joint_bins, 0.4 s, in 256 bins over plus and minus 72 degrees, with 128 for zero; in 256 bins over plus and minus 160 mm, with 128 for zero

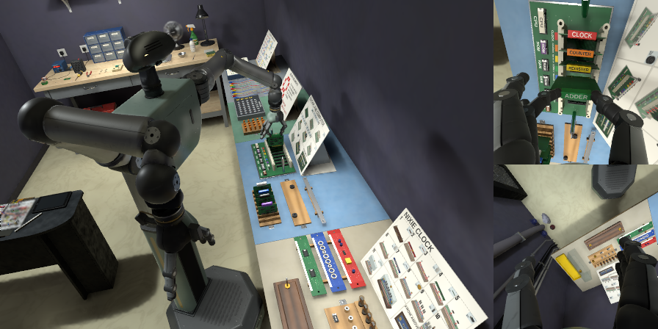R joints -7 139 2 93 -77 48 13, 429 -522 585, 0 0 -100, 0 100 0, 126, tips 0 -75 145, 23 74 147, 0 74 147, -23 74 147. L joints 81 98 -115 85 -60 5 -75, 246 675 157, -7 -3 -100, 88 47 -7, 44, tips 0 32 144, 23 -77 145, 0 -29 146, -23 -83 143. Torso joints 937. Base. Camera 789 -895 1188, -35 73 -59, 93 34 -13

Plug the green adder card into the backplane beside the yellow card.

128 128 128 128 128 128 128 255 128 128 128 128 128 128 128 128 128 128 128 128 126 126 126 126 132 129 129 58 128 128 128 128 128 128 128 128 128 128 128 128 128 128 128 128
